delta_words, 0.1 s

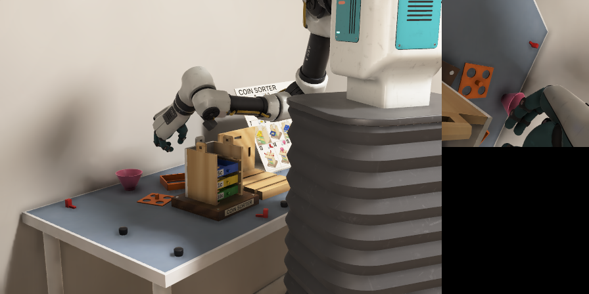R -129 352 1450, 7 65 75, -90 38 -24, 17, tips 15 30 125, 24 63 126, 6 62 126, -10 40 66, -21 39 59. Base. Camera 516, 0 24 97, 100 1 0

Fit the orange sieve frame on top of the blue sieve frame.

R left 1 down 18 away 11 ccw 5 tipright 8 close 1t500500500i500500500m500500500r500500500l500500500
